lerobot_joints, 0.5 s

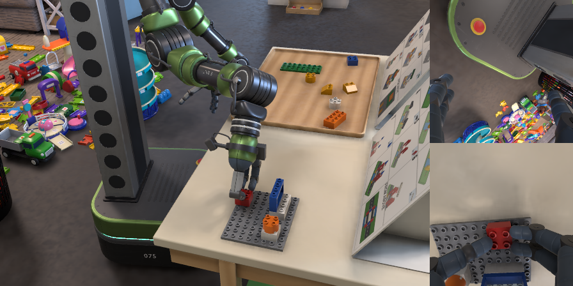R joints 48 23 78 -34 -76 -125, 413 -684 779, -2 -3 -100, 21 98 -3, 21, tips 0 -19 129, 12 19 131, -12 19 131. L joints 11 0 40 12 -108 18, 142 210 487, -50 -10 -86, -74 -47 48, 126, tips 0 75 145, 12 -74 147, -12 -74 147. Torso joints 565. Base. Camera 505 -1519 1478, -14 82 -56, 99 13 -6
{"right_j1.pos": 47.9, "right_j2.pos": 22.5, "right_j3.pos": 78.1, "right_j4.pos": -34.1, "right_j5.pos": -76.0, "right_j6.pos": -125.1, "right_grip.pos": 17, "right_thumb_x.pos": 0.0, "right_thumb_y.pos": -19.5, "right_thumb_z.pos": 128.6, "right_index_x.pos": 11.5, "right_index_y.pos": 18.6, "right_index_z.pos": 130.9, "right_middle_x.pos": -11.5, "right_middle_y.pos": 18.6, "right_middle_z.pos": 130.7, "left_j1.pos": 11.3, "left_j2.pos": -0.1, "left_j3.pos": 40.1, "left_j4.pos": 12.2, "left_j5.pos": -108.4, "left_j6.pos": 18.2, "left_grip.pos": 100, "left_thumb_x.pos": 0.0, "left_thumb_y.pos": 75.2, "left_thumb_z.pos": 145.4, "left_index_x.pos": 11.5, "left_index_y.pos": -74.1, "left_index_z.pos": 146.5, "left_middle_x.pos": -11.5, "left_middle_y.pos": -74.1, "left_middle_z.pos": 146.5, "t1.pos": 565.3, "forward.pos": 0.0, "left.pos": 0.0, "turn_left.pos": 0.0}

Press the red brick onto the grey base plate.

{"right_j1.pos": 47.8, "right_j2.pos": 22.4, "right_j3.pos": 75.0, "right_j4.pos": -34.8, "right_j5.pos": -73.8, "right_j6.pos": -122.8, "right_grip.pos": 5, "right_thumb_x.pos": 0.0, "right_thumb_y.pos": -9.5, "right_thumb_z.pos": 123.5, "right_index_x.pos": 11.5, "right_index_y.pos": 10.6, "right_index_z.pos": 127.5, "right_middle_x.pos": -11.5, "right_middle_y.pos": 10.7, "right_middle_z.pos": 127.4, "left_j1.pos": 11.2, "left_j2.pos": 0.0, "left_j3.pos": 40.1, "left_j4.pos": 12.3, "left_j5.pos": -108.5, "left_j6.pos": 18.4, "left_grip.pos": 100, "left_thumb_x.pos": 0.0, "left_thumb_y.pos": 75.2, "left_thumb_z.pos": 145.4, "left_index_x.pos": 11.5, "left_index_y.pos": -74.1, "left_index_z.pos": 146.5, "left_middle_x.pos": -11.5, "left_middle_y.pos": -74.1, "left_middle_z.pos": 146.5, "t1.pos": 565.2, "forward.pos": 0.1, "left.pos": -0.1, "turn_left.pos": 0.0}
